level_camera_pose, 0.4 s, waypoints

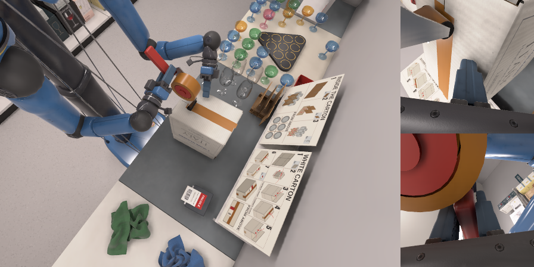R -71 608 457, 40 -10 91, -63 69 35, 26. L 84 764 448, -5 66 -75, 34 72 61, 0. Base. Camera 1105, 7 94 32, 100 -7 0
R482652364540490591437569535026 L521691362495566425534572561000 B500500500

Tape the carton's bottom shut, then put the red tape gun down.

R468658372538492592450582528000 L521693362495567426534571562000
